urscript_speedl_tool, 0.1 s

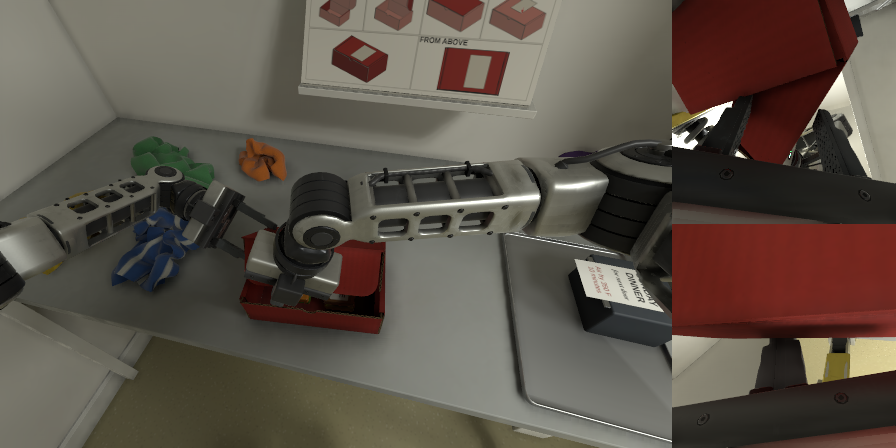R -86 409 214, -34 94 4, 93 35 -11, 0. L -133 410 321, 87 22 -44, 49 -56 67, 58. Base. Head 5 49. Camera 1359, 0 75 66, 100 0 0

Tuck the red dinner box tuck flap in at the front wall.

speedl(in_tool([-0.001, 0.029, 0.054, 0.00, 0.00, 0.00]), a=5) # right
rq_move(255) # right
speedl(in_tool([0.000, 0.000, 0.000, 0.00, 0.00, 0.00]), a=5) # left
rq_move(115) # left
set_base([0.000, 0.000, 0.00])
set_head([0.00, 0.00])
